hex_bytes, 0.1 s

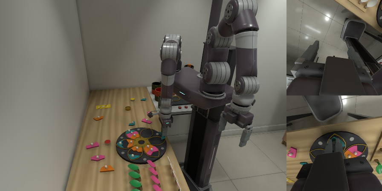R 127 703 886, -1 100 0, 19 0 -98, 12. L 363 477 586, -1 100 0, -42 -1 91, 94. Base. Camera 1574, 0 45 89, 100 0 0

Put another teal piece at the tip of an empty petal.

7E37FA8077FE809800EAE8238117FE8097F280000080A7FA7FC
